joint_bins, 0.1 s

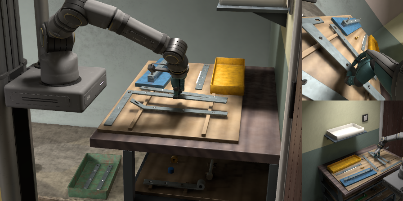R joints 58 55 57 91 -8 58 -94, 485 -31 44, 0 0 -100, 9 100 0, 8, tips 14 22 92, 15 54 92, 5 31 60. Torso joints 542. Base. Camera 714 -1591 622, -19 92 -35, 98 20 0

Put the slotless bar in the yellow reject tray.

127 127 128 129 129 127 131 0 128 128 128 128 128 128 128 128 128 128 128 128 128
